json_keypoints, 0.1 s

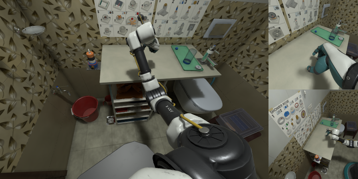R 586 -494 124, 52 -7 -85, -13 -99 0, 30, tips 15 16 125, 15 78 125, 6 44 75, -10 40 66, -21 39 60. Base. Head -34 45. Camera 124 -50 474, 48 -39 -78, -55 -83 7
{"arm": {"points": [523.6, -486.2, 226.1, 589.1, -469.1, 123.9, 582.5, -518.9, 123.7], "thumb": [15.1, 15.6, 124.5], "index": [15.4, 78.1, 125.3], "middle": [6.2, 43.5, 74.7], "ring": [-9.8, 40.0, 66.3], "little": [-21.4, 38.9, 60.1]}, "base": [0.0, 0.0, 0.000], "head": [-0.594, 0.787]}

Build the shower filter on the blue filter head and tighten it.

{"arm": {"points": [494.0, -524.2, 215.6, 562.1, -518.4, 113.7, 547.2, -567.0, 113.6], "thumb": [15.3, 15.1, 124.5], "index": [15.6, 78.5, 125.3], "middle": [6.2, 43.6, 74.9], "ring": [-9.8, 40.0, 66.5], "little": [-21.2, 38.9, 60.2]}, "base": [0.0, 0.1, 0.000]}
